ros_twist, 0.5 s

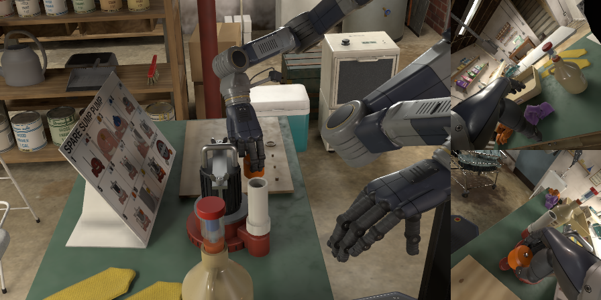R 434 -100 136, -3 0 -100, -1 100 0, 42, tips 14 17 124, 24 74 126, 7 74 125, -10 43 56, -22 42 50. L 389 427 311, 26 8 -96, -96 1 -26, 96, tips 15 12 123, 21 -106 124, 4 -106 125, -13 -107 122, -28 -104 102. Base. Camera 670 916 789, -14 -85 -51, -98 19 -5

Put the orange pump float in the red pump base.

right_twist: {linear: {x: 0.001, y: 0.001, z: -0.109}, angular: {x: 0.00, y: 0.00, z: 0.00}}
right_gripper: {position: 0.027}
right_thumb: {thumb_x: 0.000, thumb_y: 0.000, thumb_z: 0.000}
right_index: {index_x: 0.000, index_y: 0.000, index_z: 0.000}
right_middle: {middle_x: 0.000, middle_y: 0.000, middle_z: 0.000}
right_ring: {ring_x: 0.000, ring_y: 0.000, ring_z: 0.000}
right_little: {little_x: 0.000, little_y: 0.000, little_z: 0.000}
left_twist: {linear: {x: 0.000, y: 0.000, z: 0.000}, angular: {x: 0.00, y: 0.00, z: 0.00}}
left_gripper: {position: 0.096}
left_thumb: {thumb_x: 0.000, thumb_y: 0.000, thumb_z: 0.000}
left_index: {index_x: 0.000, index_y: 0.000, index_z: 0.000}
left_middle: {middle_x: 0.000, middle_y: 0.000, middle_z: 0.000}
left_ring: {ring_x: 0.000, ring_y: 0.000, ring_z: 0.000}
left_little: {little_x: 0.000, little_y: 0.000, little_z: 0.000}
cmd_vel: {linear: {x: 0.000, y: 0.000}, angular: {z: 0.000}}
